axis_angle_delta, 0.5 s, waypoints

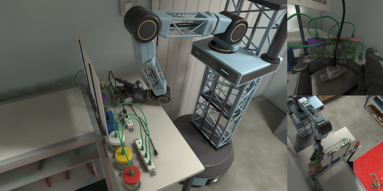R 635 -176 904, 84 -53 -7, -53 -85 2, 5, tips 0 -16 157, 30 101 174, 0 12 160, -30 94 176. Camera 910 665 1678, -36 -65 -67, -88 47 1

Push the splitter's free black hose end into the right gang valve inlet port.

position: -0.2 0.2 -1.2; rotation: 0.33 0.94 -0.12 0.1; gripper: 0.0; thumb: 0.0 1.5 -0.9; index: 0.0 0.6 -0.4; middle: 0.0 -2.5 -1.8; ring: 0.0 0.0 0.0
